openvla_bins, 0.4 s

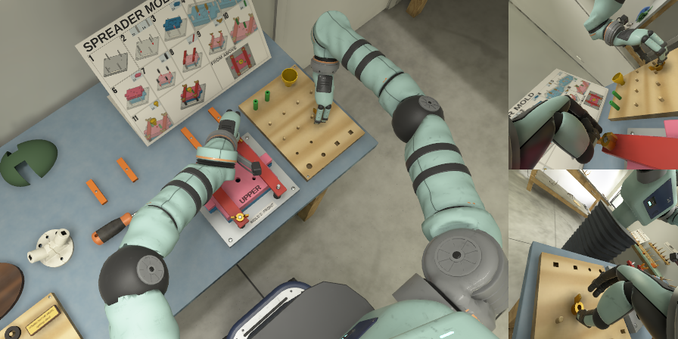R 168 -147 1032, 0 37 93, -12 92 -36, 33, tips 12 17 104, 17 62 105, 3 62 105. L -46 -91 961, 3 9 100, -9 99 -8, 0, tips 18 -37 68, 15 -41 104, 5 -37 62. Base. Camera 959, 0 -34 -94

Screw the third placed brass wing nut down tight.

128 127 129 128 127 128 105 128 128 128 128 128 128 128 128 128 125 128 117 125 128 129 0 128 128 128 131 142 126 128 128 128 128 128 128
